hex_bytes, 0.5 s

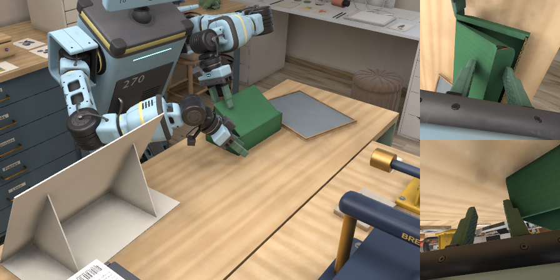R 95 758 1211, 69 71 16, -23 0 97, 41. L 44 686 1358, 30 92 -27, -67 40 62, 44. Base. Camera 808, 0 52 86, 100 0 0

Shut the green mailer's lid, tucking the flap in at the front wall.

8008008008008008009F38038EB8E569680E7FA9CE800800800
